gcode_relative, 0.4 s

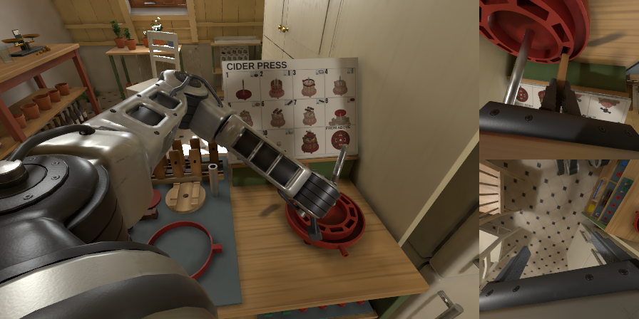R 369 -283 423, 0 0 -100, 0 100 0, 110. L 491 306 123, 60 49 -63, -63 77 0, 11. Base. Head 52 37. Camera 94 68 533, 50 63 -60, 78 -62 0

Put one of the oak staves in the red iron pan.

T2 G91 G1 X0.9 Y-0.6 Z-6.3 A0.3 B0.4 C0.5 S0.0
